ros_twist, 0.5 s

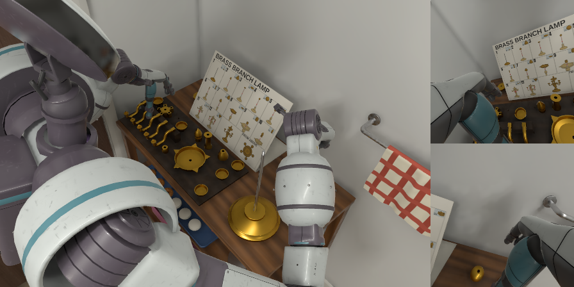R 701 -41 225, 2 16 -99, 100 -9 0, 75, tips 22 -7 154, 22 122 155, 8 54 93. L 417 439 216, 6 -9 -99, -87 -49 0, 119, tips 21 14 152, 30 -130 154, 6 -130 154. Base. Camera 13 -527 1117, 38 56 -74, 83 -55 0

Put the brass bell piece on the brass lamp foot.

right_twist: {linear: {x: 0.007, y: -0.032, z: -0.038}, angular: {x: 0.11, y: -0.03, z: -0.07}}
right_gripper: {position: 0.067}
right_thumb: {thumb_x: 0.000, thumb_y: 0.004, thumb_z: -0.002}
right_index: {index_x: -0.001, index_y: -0.009, index_z: -0.002}
right_middle: {middle_x: 0.000, middle_y: 0.000, middle_z: 0.002}
left_twist: {linear: {x: 0.099, y: -0.163, z: -0.064}, angular: {x: -0.09, y: -0.06, z: 0.45}}
left_gripper: {position: 0.119}
left_thumb: {thumb_x: 0.000, thumb_y: 0.000, thumb_z: 0.000}
left_index: {index_x: 0.000, index_y: 0.000, index_z: 0.000}
left_middle: {middle_x: 0.000, middle_y: 0.000, middle_z: 0.000}
cmd_vel: {linear: {x: 0.000, y: 0.000}, angular: {z: 0.000}}
